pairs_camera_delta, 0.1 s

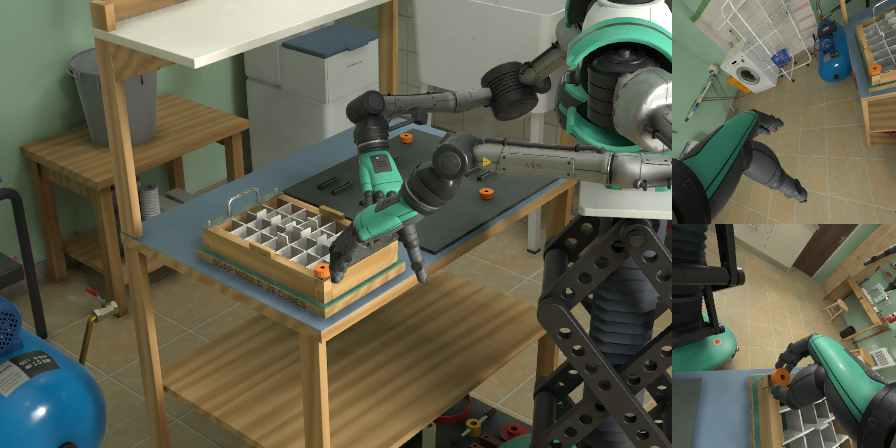R 102 -1 1983, 3 88 47, 26 44 -86, 22, tips 15 26 124, 24 63 125, 6 64 125, -10 43 56, -22 42 51. L 64 68 1507, 3 88 47, 97 8 -21, 96, tips 15 12 123, 21 -106 124, 4 -106 125, -13 -107 122, -28 -104 102. Base. Camera 1833, -3 -88 -47

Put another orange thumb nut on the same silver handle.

R: position x=+0 y=+4 z=+2 grip=-15 thumb thumb_x=-1 thumb_y=+12 thumb_z=-3 index index_x=-1 index_y=-4 index_z=-1 middle middle_x=+0 middle_y=-7 middle_z=-2 ring ring_x=+0 ring_y=-1 ring_z=+0 little little_x=+1 little_y=+0 little_z=+0 | base forward=+0 left=+0 turn_left=+0.0
